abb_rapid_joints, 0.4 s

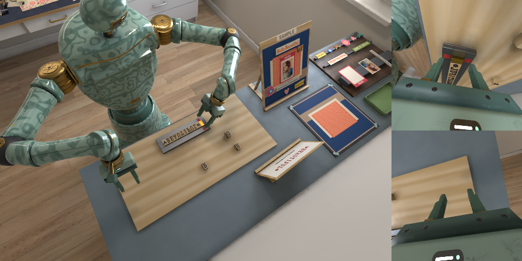R joints 111 51 -88 112 -141 103 38, 588 -239 133, 44 -6 -90, -14 -99 0, 50. L joints 96 55 -83 107 -101 86 -74, 507 183 58, -5 -45 -89, 99 -12 0, 60. Torso joints 195. Base. Camera 870 -184 913, -35 31 -88, 62 79 3
T_ROB_R: MoveAbsJ [110.6,50.8,-87.7,111.9,-141.1,102.7,37.6], vmax, fine, tool0;
T_ROB_R: g_MoveTo 49.8;
T_ROB_L: MoveAbsJ [95.6,55.2,-82.6,106.6,-100.9,86.1,-73.7], vmax, fine, tool0;
T_ROB_L: g_MoveTo 59.9;
Set_torso [195.2];
Set_base [0.0,0.0,0.0];

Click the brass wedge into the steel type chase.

T_ROB_R: MoveAbsJ [110.6,50.8,-87.7,112.0,-141.1,102.7,37.6], vmax, fine, tool0;
T_ROB_L: MoveAbsJ [103.2,57.3,-80.3,108.3,-97.2,94.0,-74.6], vmax, fine, tool0;
Set_base [0.1,0.0,0.0];
